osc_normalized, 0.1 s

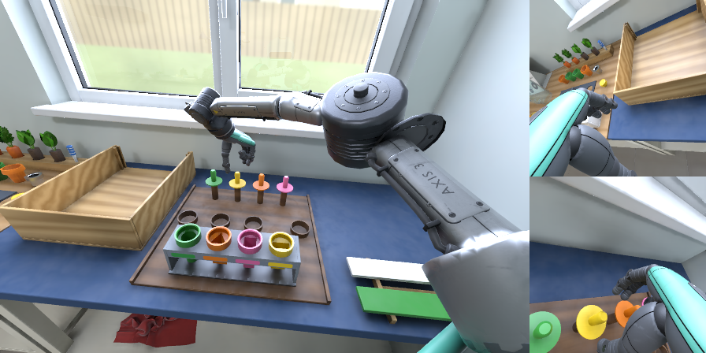R 673 -211 153, 0 -1 -100, 40 -92 0, 62, tips 15 8 124, 24 85 125, 7 85 126, -10 41 66, -21 39 60. L 506 316 260, 0 0 -100, -100 0 0, 96, tips 15 12 123, 21 -106 124, 4 -106 125, -13 -107 122, -28 -104 102. Base. Head -25 24. Camera 148 -39 452, 76 -39 -52, -42 -90 6

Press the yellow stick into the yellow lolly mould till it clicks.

[0.005, 0.002, -0.025, 0.000, 0.000, 0.000, -0.03, 0.000, 0.037, 0.000, 0.000, -0.035, 0.000, 0.000, -0.035, 0.000, 0.000, 0.000, 0.000, 0.000, 0.000, 0.000, 0.000, 0.000, 0.000, 0.000, 0.000, 0.000, -1.00, 0.000, 0.000, 0.000, 0.000, 0.000, 0.000, 0.000, 0.000, 0.000, 0.000, 0.000, 0.000, 0.000, 0.000, 0.000, 0.000, 0.000, 0.000, 0.000, 0.000]
